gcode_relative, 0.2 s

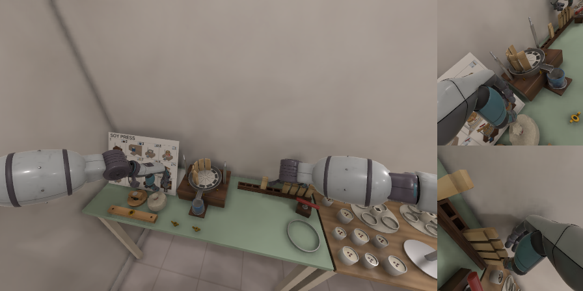R 698 -362 123, -5 -66 -75, 99 -10 3, 23, tips 21 36 153, 34 80 155, 9 80 155. L 593 337 133, 0 0 -100, -88 47 0, 19, tips 22 -39 153, 34 -78 155, 9 -78 154. Base. Head 6 38. Camera 154 9 746, 78 8 -62, 11 -99 0

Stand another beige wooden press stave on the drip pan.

T1 G91 G1 X-0.3 Y0.5 Z-15.1 A0.0 B0.0 C0.0 S13.1
T1 M100 (thumb) 0.0 4.0 0.0
T1 M100 (index) 0.0 -3.0 0.0
T1 M100 (middle) 0.0 -3.0 0.0
T2 G91 G1 X0.0 Y0.0 Z0.0 A0.0 B0.0 C0.0 S19.3
